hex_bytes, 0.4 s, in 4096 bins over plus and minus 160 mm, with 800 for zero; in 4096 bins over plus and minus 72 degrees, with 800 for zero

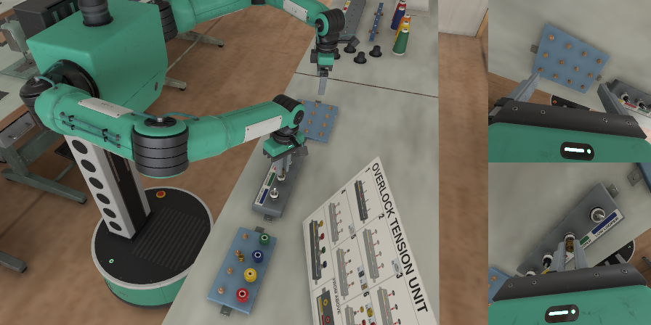R 97 761 745, 0 100 -1, -82 0 -57, 15. L 251 679 1084, 0 100 0, -10 0 -99, 110. Base. Camera 848, -1 70 71, 100 2 0

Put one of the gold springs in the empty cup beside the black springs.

7FA7FF887800800800E5D80080080080080080000D800800800
